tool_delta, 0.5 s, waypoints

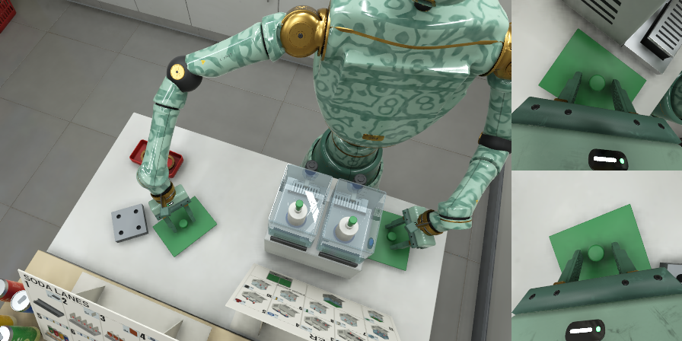R -260 1077 329, 26 87 -41, -85 1 -52, 54. L 384 1077 280, -49 87 -4, -7 1 100, 54. Base. Camera 1869, -3 90 43, 100 3 0

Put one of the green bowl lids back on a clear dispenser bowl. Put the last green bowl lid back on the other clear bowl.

R498500503500500499460 L499500502500500500460 B500500500
